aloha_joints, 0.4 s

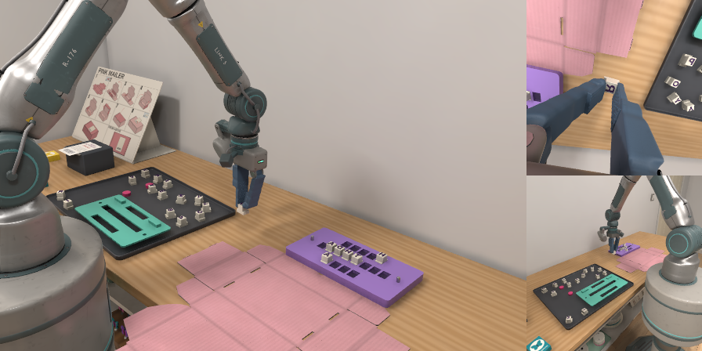R joints 0 32 113 1 36 -6, 528 6 862, -1 1 -100, -9 100 1, 15. Torso joints 145. Base. Camera -66 -869 1371, 55 74 -38, 81 -59 2
[-0.006, 0.558, 1.968, 0.023, 0.620, -0.099, 0.17, 0.145, 0.000, 0.000, 0.000]

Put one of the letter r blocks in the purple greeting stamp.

[0.152, 0.645, 1.795, 0.001, 0.702, 0.322, 0.00, 0.145, 0.000, 0.000, 0.000]
